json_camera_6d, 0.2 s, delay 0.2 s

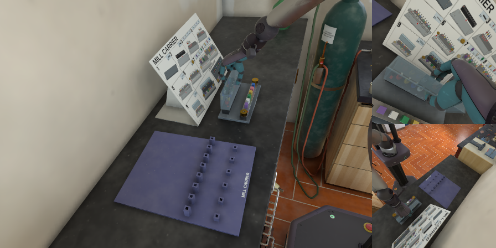R 178 -167 993, 13 73 67, -92 -17 36, 28, tips 15 25 124, 24 68 125, 6 68 125, -10 42 56, -22 42 51. Base. Camera 673, -13 -72 -68
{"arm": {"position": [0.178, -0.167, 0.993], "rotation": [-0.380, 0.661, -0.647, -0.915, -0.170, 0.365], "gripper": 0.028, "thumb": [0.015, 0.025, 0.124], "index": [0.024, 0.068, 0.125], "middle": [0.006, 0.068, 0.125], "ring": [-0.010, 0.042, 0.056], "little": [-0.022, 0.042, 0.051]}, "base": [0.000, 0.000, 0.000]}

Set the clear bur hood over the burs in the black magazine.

{"arm": {"position": [0.180, -0.157, 1.002], "rotation": [-0.380, 0.661, -0.647, -0.916, -0.170, 0.365], "gripper": 0.014, "thumb": [0.017, 0.048, 0.118], "index": [0.023, 0.056, 0.122], "middle": [0.006, 0.057, 0.121], "ring": [-0.011, 0.043, 0.056], "little": [-0.021, 0.041, 0.051]}, "base": [0.000, 0.000, 0.000]}
